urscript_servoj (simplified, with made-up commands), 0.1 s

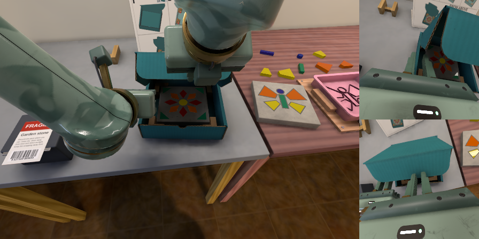R joints 143 20 -102 122 -120 93 71, 483 -33 205, 55 3 -84, 5 -100 0, 12. L joints 151 12 -136 140 -163 85 116, 514 103 125, 84 -1 -55, -1 -100 0, 18. Torso joints 184. Base. Head 0 52. Camera 213 0 409, 61 0 -79, 0 -100 0
right: servoj([2.5041, 0.3510, -1.7726, 2.1253, -2.0932, 1.6176, 1.2474])
right: rq_move(226)
left: servoj([2.6271, 0.2144, -2.3772, 2.4458, -2.8382, 1.4815, 2.0292])
left: rq_move(212)
set_torso([0.184])
set_base([0.000, 0.000, 0.0000])
set_head([0.0015, 0.9084])

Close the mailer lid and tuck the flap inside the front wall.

right: servoj([2.4982, 0.3514, -1.7768, 2.1238, -2.0975, 1.6137, 1.2497])
left: servoj([2.6151, 0.3367, -2.3935, 2.4390, -2.7855, 1.3758, 1.9376])
set_torso([0.186])
set_base([0.000, 0.000, -0.0002])
